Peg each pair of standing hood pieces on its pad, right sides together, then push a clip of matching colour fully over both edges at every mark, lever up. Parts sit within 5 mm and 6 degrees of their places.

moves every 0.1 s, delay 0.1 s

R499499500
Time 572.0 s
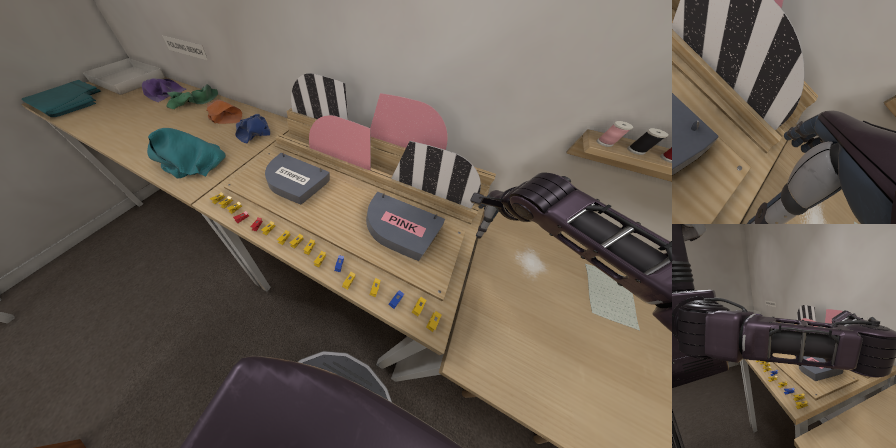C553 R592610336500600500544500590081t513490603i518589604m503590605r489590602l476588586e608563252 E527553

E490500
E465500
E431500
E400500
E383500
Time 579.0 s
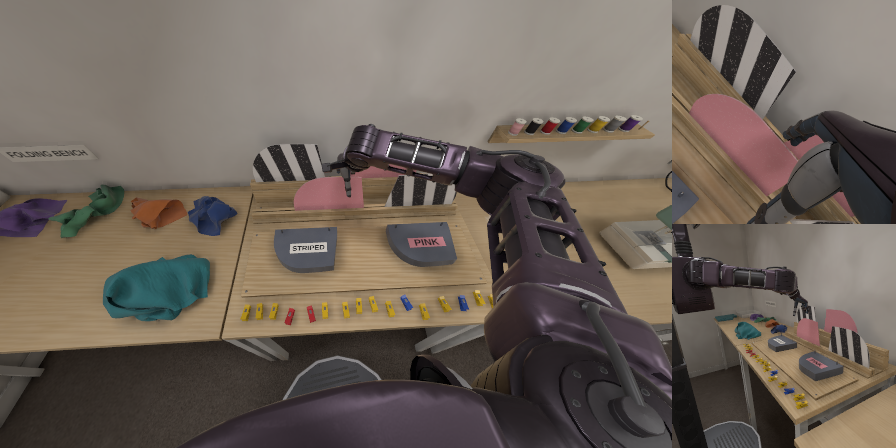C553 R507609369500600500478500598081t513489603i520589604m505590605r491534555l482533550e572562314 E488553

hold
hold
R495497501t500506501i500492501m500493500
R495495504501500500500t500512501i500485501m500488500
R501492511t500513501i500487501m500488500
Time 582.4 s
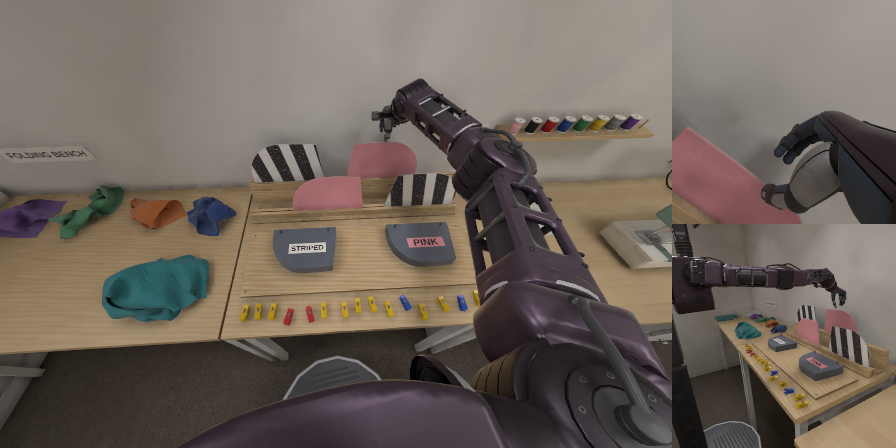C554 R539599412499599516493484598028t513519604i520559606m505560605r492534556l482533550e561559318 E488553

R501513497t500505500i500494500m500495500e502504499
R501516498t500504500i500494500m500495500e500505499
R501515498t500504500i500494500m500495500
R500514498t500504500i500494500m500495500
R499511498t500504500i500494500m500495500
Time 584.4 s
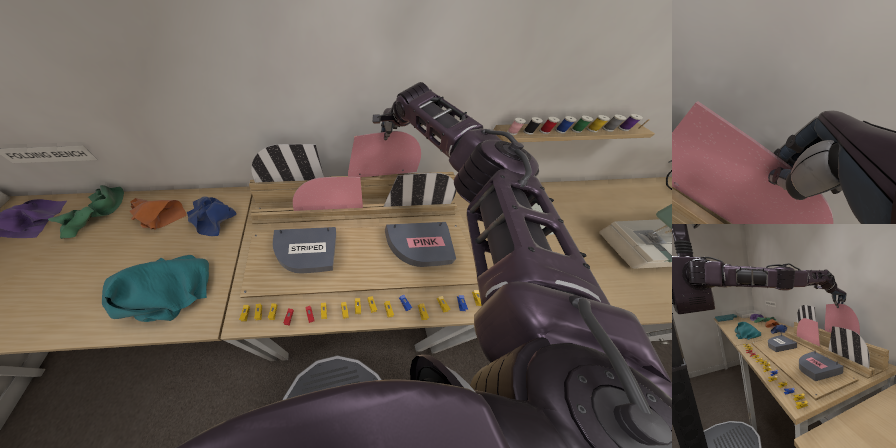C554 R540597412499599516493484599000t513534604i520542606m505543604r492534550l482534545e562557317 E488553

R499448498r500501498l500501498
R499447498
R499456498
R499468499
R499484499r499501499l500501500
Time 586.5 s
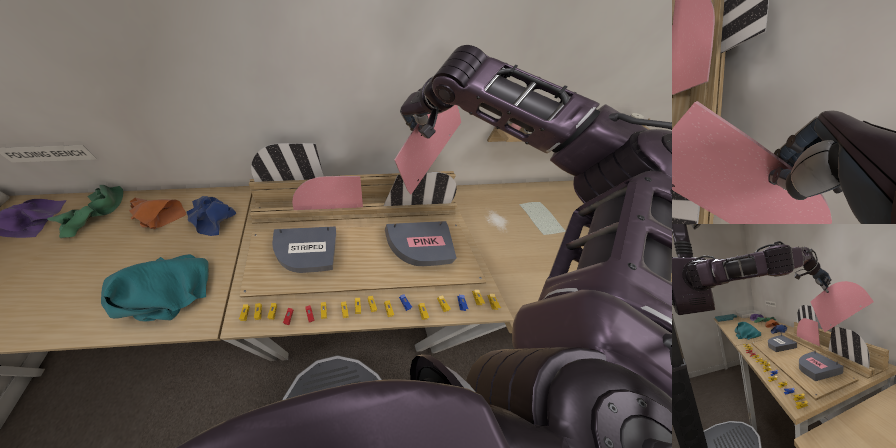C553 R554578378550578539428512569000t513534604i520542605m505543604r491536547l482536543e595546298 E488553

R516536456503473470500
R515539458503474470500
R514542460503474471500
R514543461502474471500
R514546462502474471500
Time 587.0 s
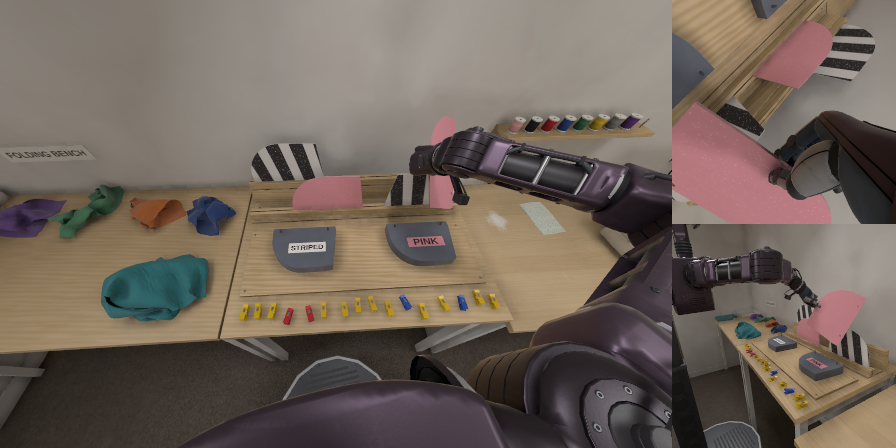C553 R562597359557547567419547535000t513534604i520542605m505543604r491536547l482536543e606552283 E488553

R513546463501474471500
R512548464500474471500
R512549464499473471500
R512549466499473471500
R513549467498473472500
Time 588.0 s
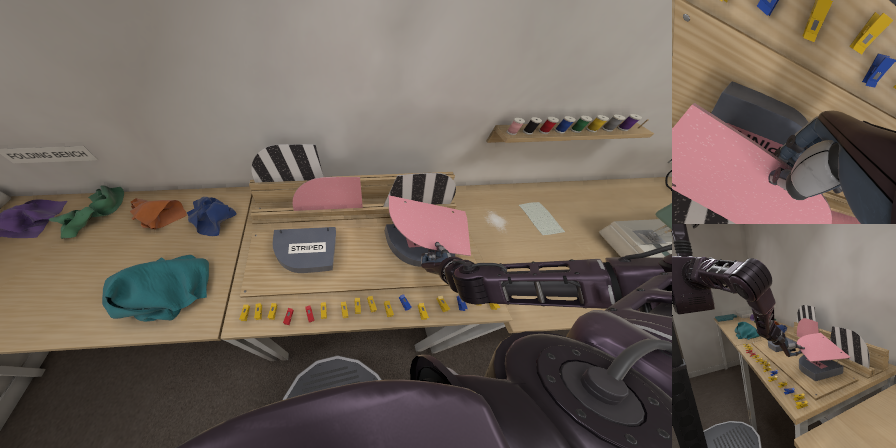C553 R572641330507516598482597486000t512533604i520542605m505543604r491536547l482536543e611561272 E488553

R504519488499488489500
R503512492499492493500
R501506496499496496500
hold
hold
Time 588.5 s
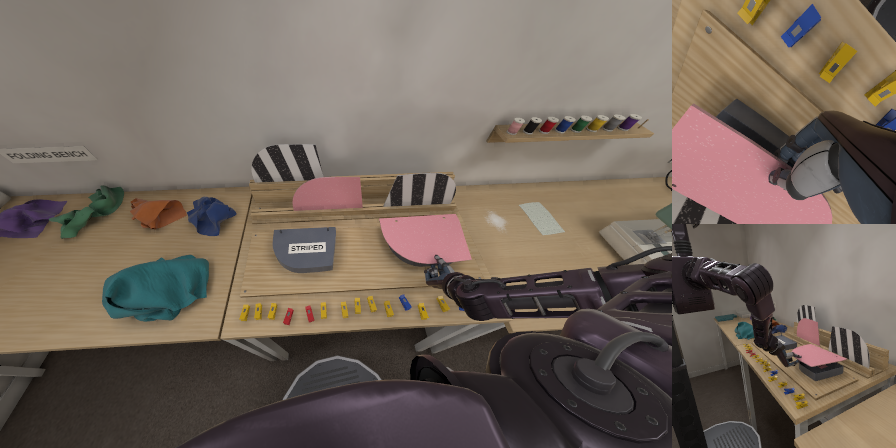C553 R574647326497517598496598483000t512533604i520542605m505543604r491536547l482536543e610563273 E488553

hold
Rt507534479m498485491
hold
R499500501
R499500502
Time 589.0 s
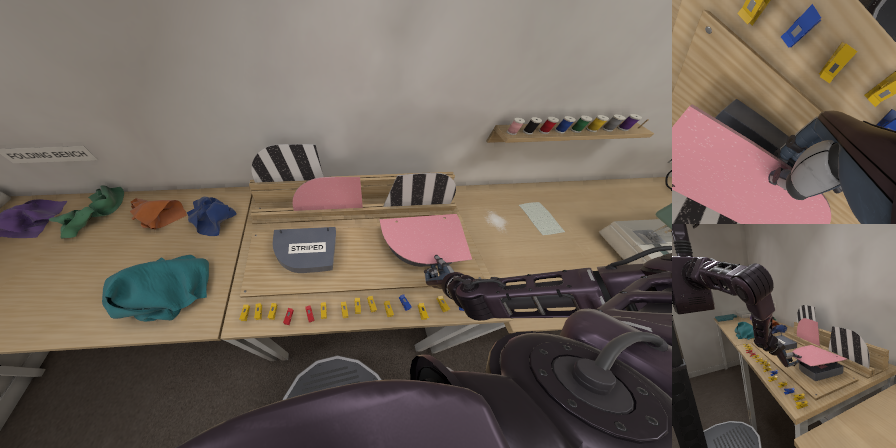C553 R574647327497517598496598483000t512533604i520542605m506544605r491536547l482536543e610563273 E488553

hold
hold
hold
R500503500500500503500
R500506499499499505500
R501510499499499505500
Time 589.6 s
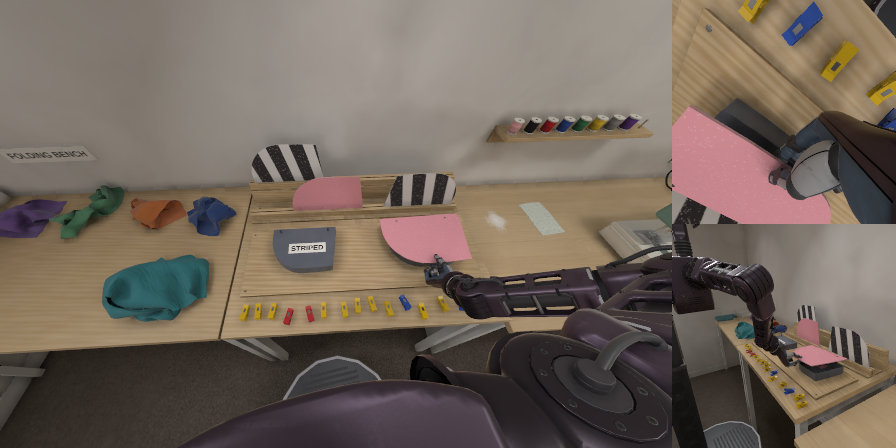C553 R574647327496517598494598483000t512533604i520542605m506544605r491536547l482536543e610563273 E488553

R500511499500499503500
R499512500501500502500
R499512500502500501500
R499512500502500500500
R499512500503500500500
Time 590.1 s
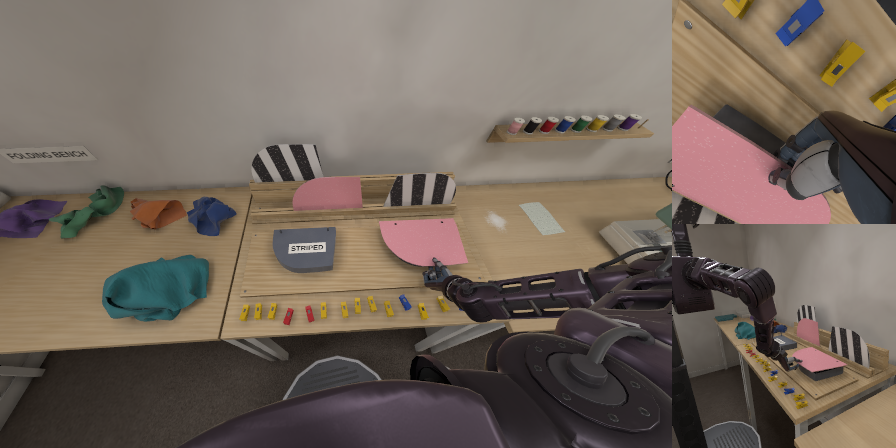C553 R574653327495516599489598484000t512533604i520542605m506544605r491536547l482536543e608567275 E488553

R500510500503500500500
R500508501503500500500
R500505501
hold
hold
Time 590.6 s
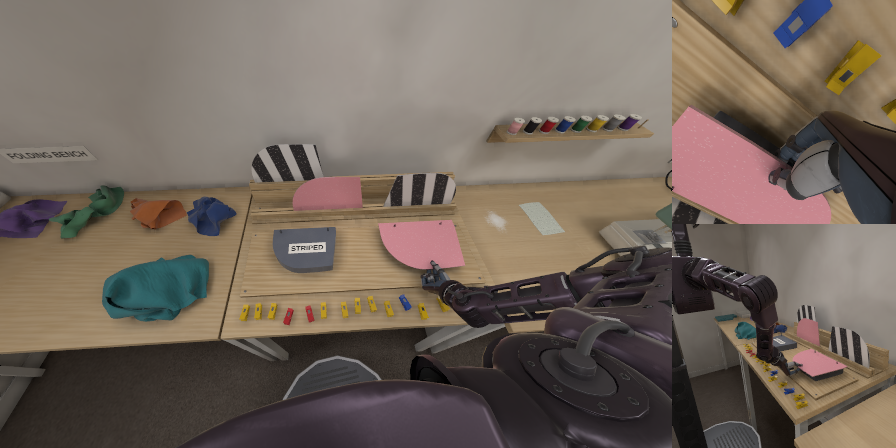C553 R574657327494512599489599487000t512533604i520542605m506544605r491536547l482536543e607570277 E488553

hold
Rt504519492i496488495m498492496
Rt499500500i500499500m500499500
Rt500498500i499502500m501502500
Rt500497499i498505500m501504500
Rt500495500i499510500m500508500r500500501l500500501
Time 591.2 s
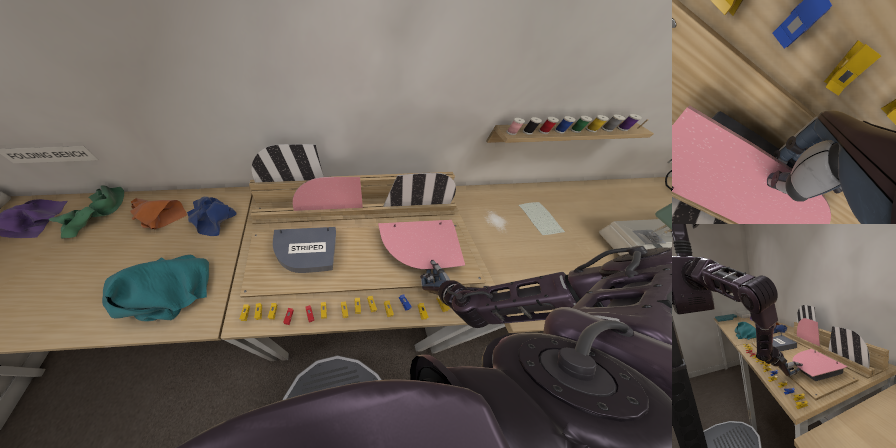C553 R574657327495512599489599487002t512530604i520542606m506546605r491536547l482536543e607570277 E488553

Rt500495500i500510499m500506500r500500503l501498504
Rt500498500i500511499m499504500r500499504l500499503
Ri500504499r500498506l501498504
R499499497498500500500t500501500l500499503
R500499495494500499500i500498500
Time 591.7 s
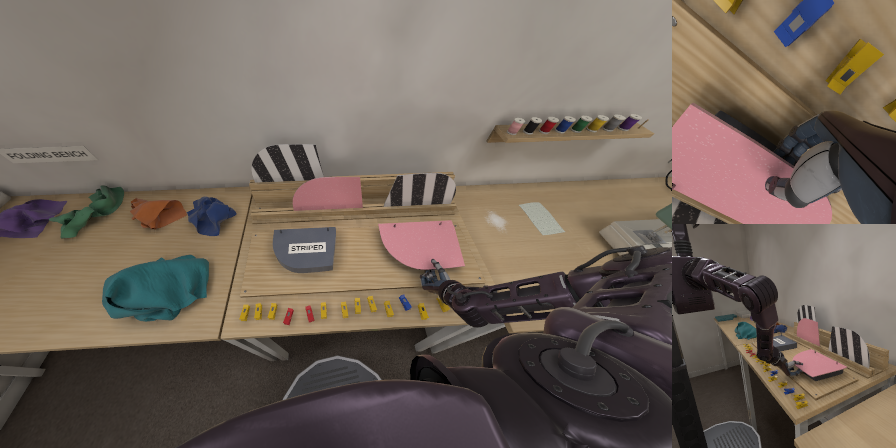C553 R574657327495513599490599487014t512526604i520553605m505552605r491534553l482533548e607570277 E488553

R500498489493500499500r500500502
R500497482l500500501
R500489477
R500475478
R500467484l501500501
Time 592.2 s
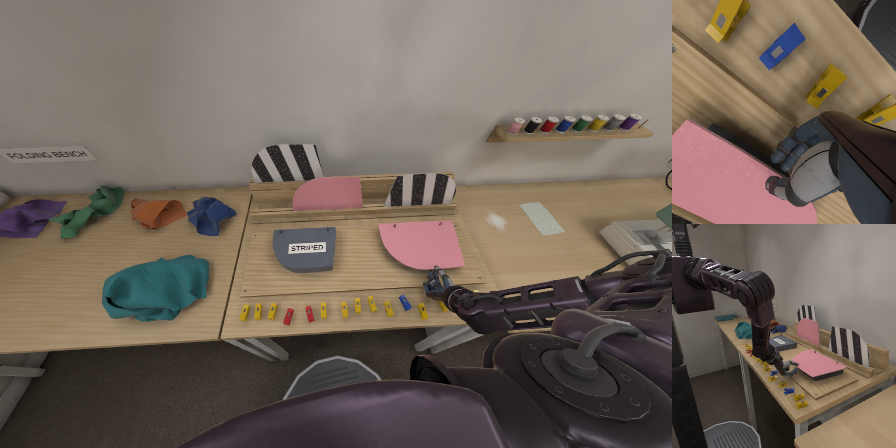C553 R575653319495519598490598480013t512527604i520552605m505552605r491534555l482533549e610565272 E488553

R500470489
R499481494
R499490497
R499497500
hold
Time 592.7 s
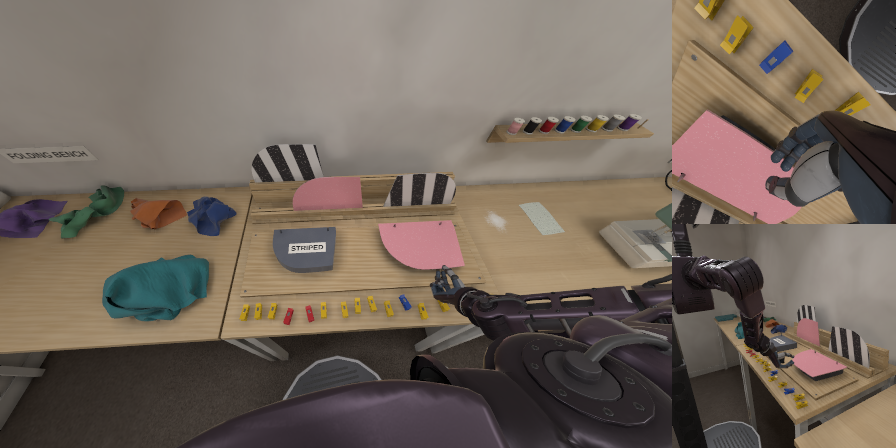C553 R575644316495519598490598481013t512527604i520552605m505552605r491534556l482533550e613559265 E488553

hold
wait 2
R492498504500503503500t500491500i500509500m500509500
R483496509500506507500
R472492519500513514500
R466489528501518520500
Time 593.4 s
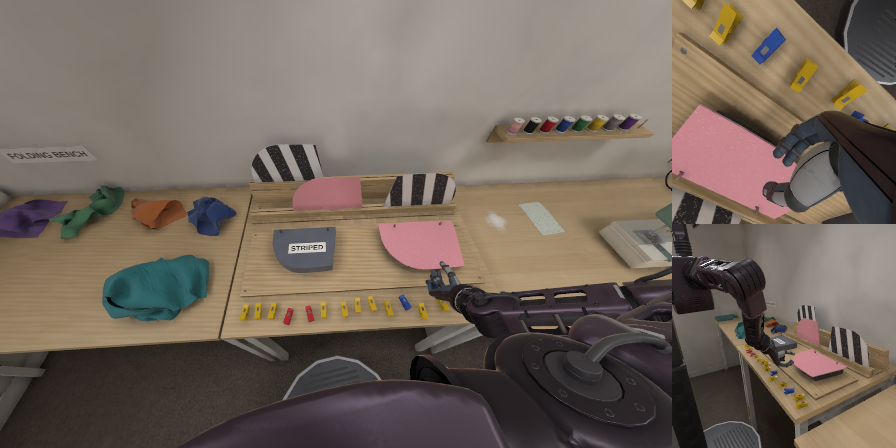C553 R570643319501519598480596482029t512519604i520560605m505560605r491534556l482533550e612561269 E488553

R460486535500523526500
R459484539500525529500
R457481541500526531500
R458480541500526530500e480508534
R458479540499525530500
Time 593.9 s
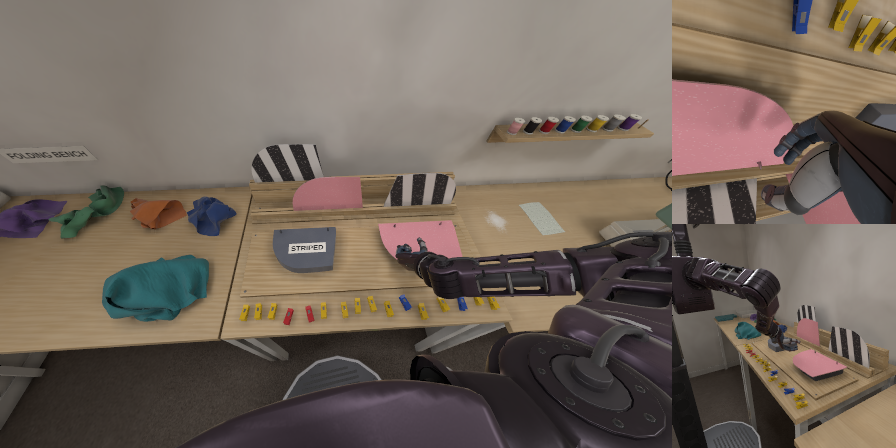C553 R552636337530527592434576500031t512518604i520561605m505561605r491534556l482533550e604567283 E488553

R458478540499525531500
R459478538498525531500
R460477538498526531500
R461477537497526531500
R462477536497525531500
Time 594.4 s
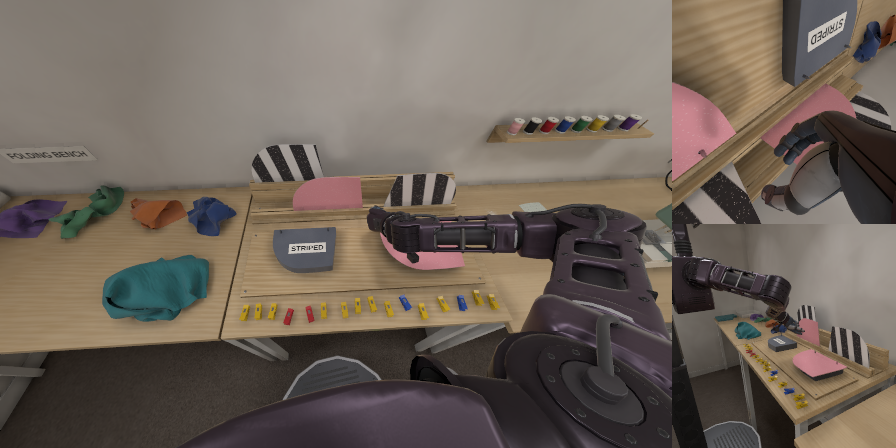C553 R533626355546551573412535532031t512518604i520561605m505561605r491534556l482533550e592571297 E488553

R464478535496525530500e472503524
R464479534496525530500
R465481533495525529500
R466482532495526530500
R468484531494526529500
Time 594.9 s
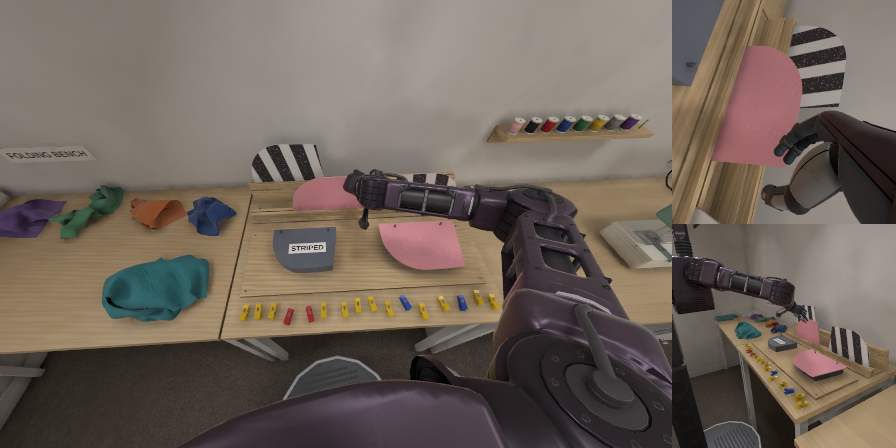C553 R516617371540578548425497567031t512518604i520561605m505561605r491534556l482533550e577573308 E488553

R469487529493526528500
R470490528492527528500
R471494526492528527500
R473498525491528526500e461505511
R476502522491527524500e462504509
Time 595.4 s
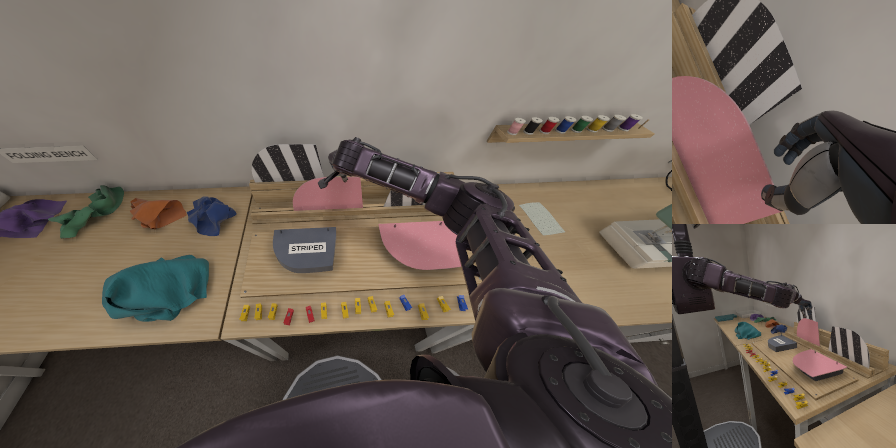C554 R502614384515597521468484593031t512518604i520561605m505561605r491534556l482533550e559577314 E488553

R481503516492522519500e469502506
R486504510494516513500e476502504
R493502504497508506500
hold
R499499499
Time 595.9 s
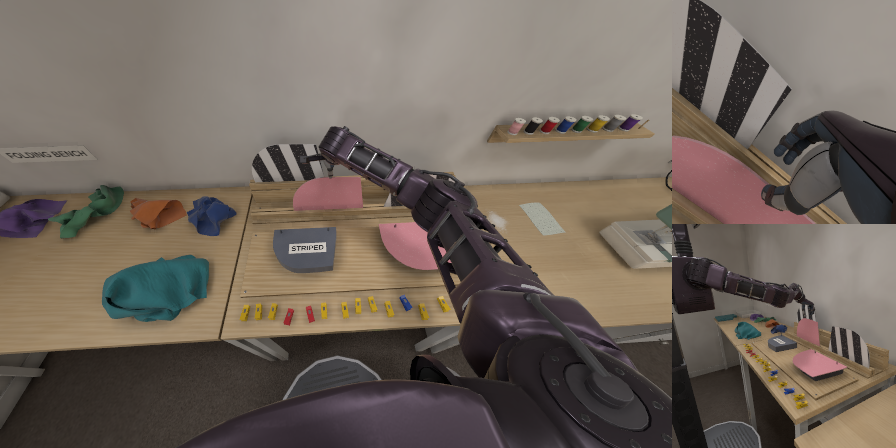C554 R496616389499599510494490599031t512518604i520561605m505561605r491534556l482533550e549577316 E488553

R499499499501500500500
hold
hold
R499503498t500504500i500496500m500496500
R499508497501500500500
R499513497t500504500i500496500m500496500
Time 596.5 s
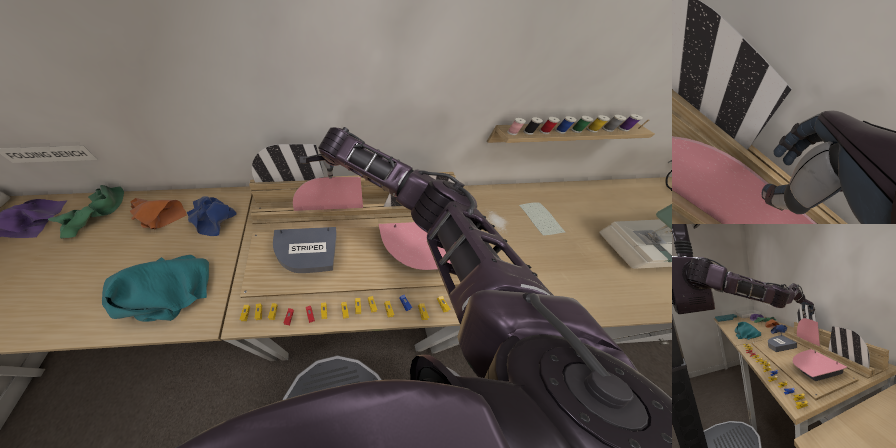C554 R495617388499599511494489599025t512520604i520558605m505558605r491534556l482533550e549578316 E488553

R499515498t500503500i500496500m500496500
R499515498t500503500i500496500m500496500
R499514498501500500500t500503500i500496500m500496500
R499512499t500503500i500496500m500495500
R499510499t500503500i500496500m500495500
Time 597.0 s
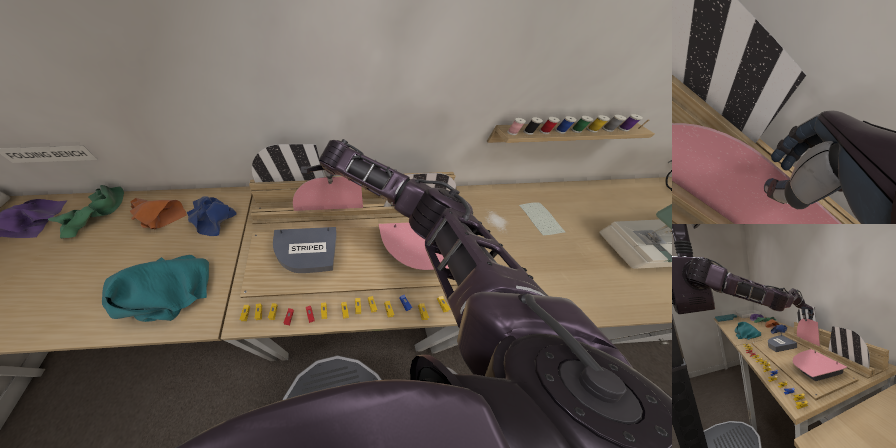C554 R495624388499599512494488599015t512525604i520552605m505552605r491534556l482533550e549582314 E488553

R499505499t500503500i500496500m500495500
Rt500498500i500495500m500495500
Ri500495500m500495500
Ri500495500m500495500
Rt500500501i500496500m500498500
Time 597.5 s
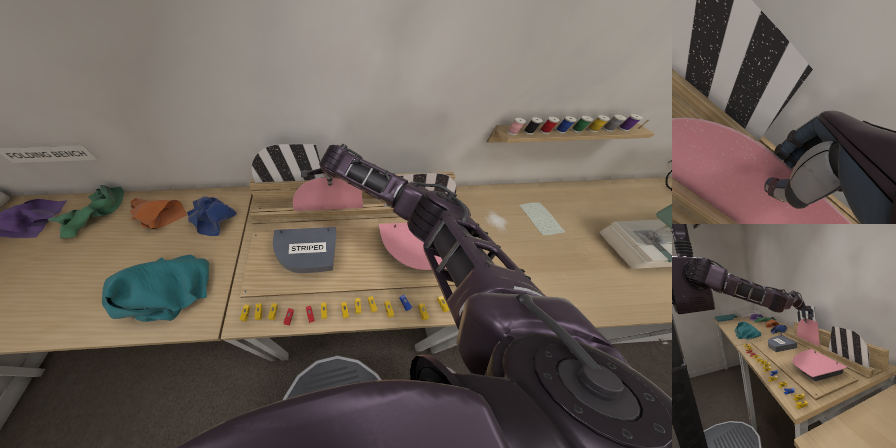C554 R495626388499599512494488599008t512524604i520545605m505544605r491534556l482533550e548583314 E488553

Rt501511498i499496498m500497498r500500499l500500499
Rt500505500i500498500m500498500r500499500l500499500
Rt500505500l500499500
Rt501509497i498495498m500496498
Rt503524489i496489494m499489492r500500498l500501498
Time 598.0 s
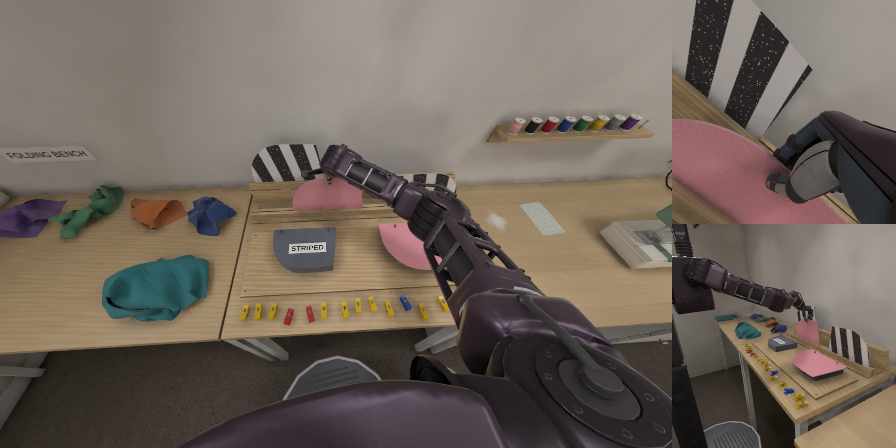C554 R495625388499599512494488599000t513529604i520542605m505542605r492533556l482532550e548582314 E488553

R500494499t505534479i495484490m498483487l501500498
R500487499t505533481i497484491m498484489r500500497l501500498
R499478499i497482490m498483488l501500498
R499473498i496483491r500500498
R499474498r500500498l500500498
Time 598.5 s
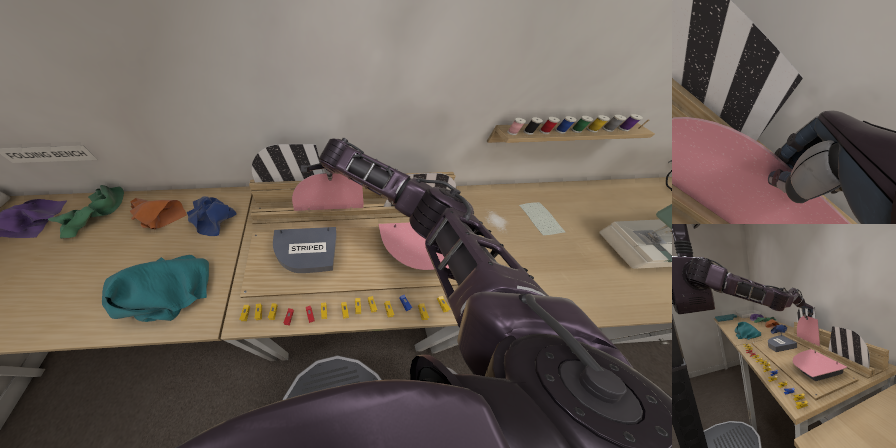C554 R495619388499599512494487599000t513532603i519541605m505541604r492533552l483533547e549580315 E488553

R499480498
R499489499r500500498l500500498
hold
Rr500500498l500501498
hold
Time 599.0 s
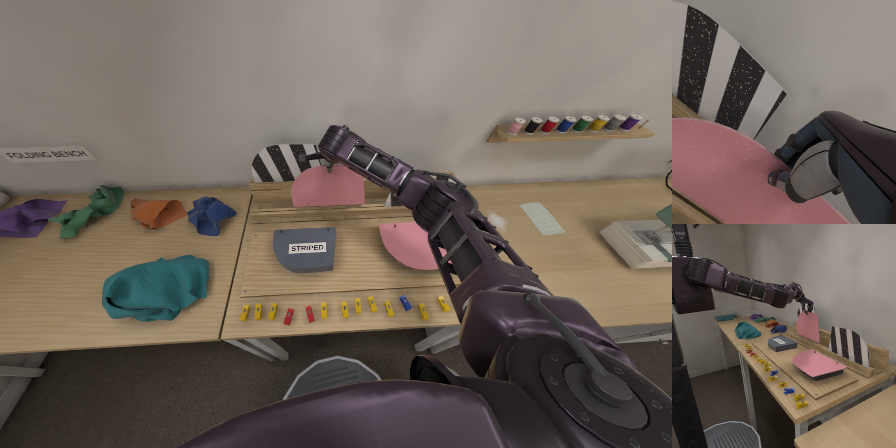C554 R495614388499599512494488599000t513532603i519541605m505541604r492533549l482534543e550578316 E488553

hold
Rt504532481r500501499l500501499
R499499498
R499499497
hold
Ri496484491m498482488r500501499l500501500
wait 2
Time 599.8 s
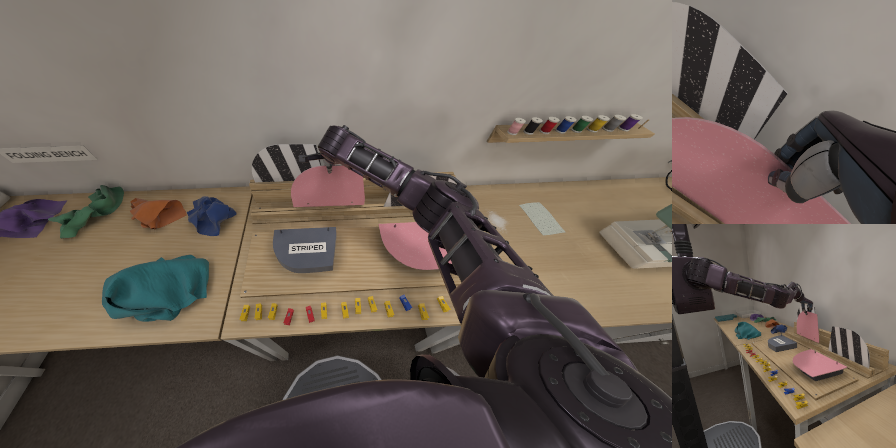C554 R495614388499599512494488599000t513532603i519542605m505541604r492535547l482535543e550578316 E488553

R501498492499498504500e512499498
R504497484497496510500r499501500
R518494473497492518500
R533492465499489525500
R545491458504487529500
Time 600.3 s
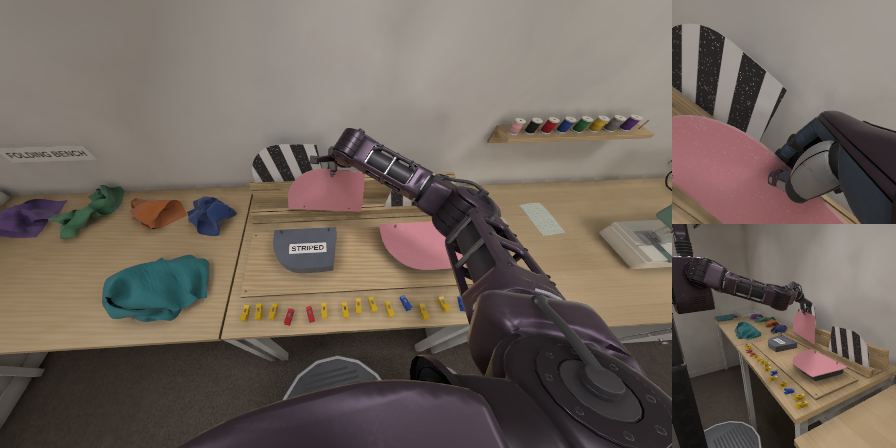C554 R501612379478597509487488599000t513532603i519542605m505541604r491536547l481535543e567581310 E488553

R550493455510487531500
R549495456516489528500
R546498459519491524500
R542501463521493519500
R540504465522494515500
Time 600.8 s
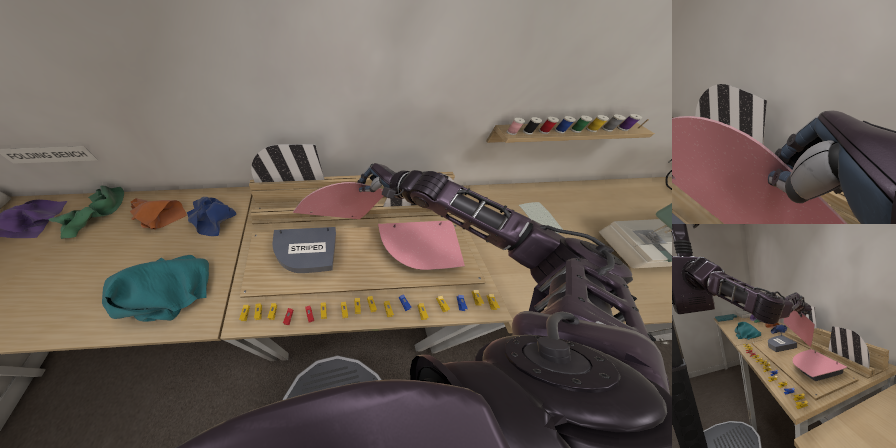C553 R522610361438575523482458589000t513532603i519542605m505541604r491536547l481535543e599582282 E488553

R538508468522495510500
R538512470522498506500
R539516472523502504500
R545522471527509501500t503532482i496484492m498483487
R551529469529516498500
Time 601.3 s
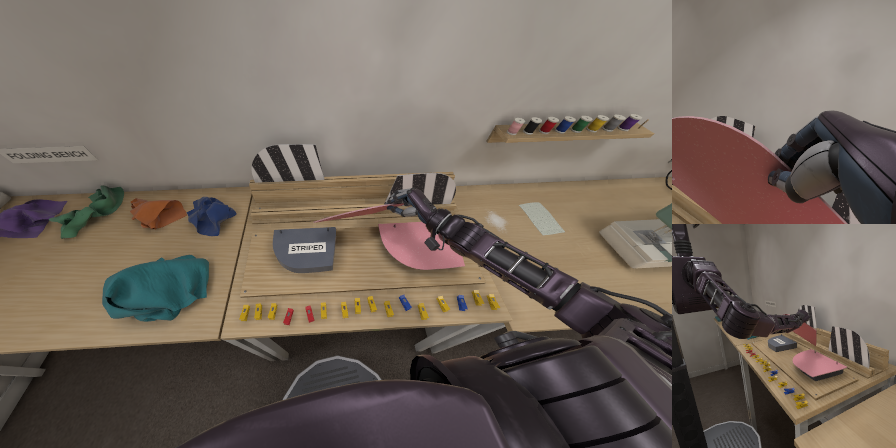C553 R541614348431555547487426566000t513532603i519542605m505541604r491536547l481535543e605590257 E488553

R554534467529524494500e466552428
R551533468526528492500
R546531470523531490500i496486492m498482487
R539526475519530490500
R530522479514527492500
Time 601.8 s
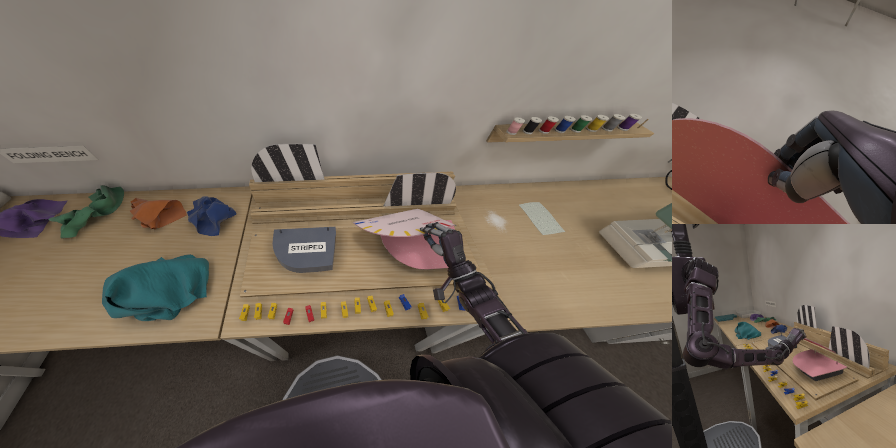C553 R566627336466532589498406533000t513532603i519542605m505541604r491536547l481535543e586611229 E488553

R523518483510522493500
R515514488506516495500i496484492
R509509492504511497500
R504505496
Ri495485492
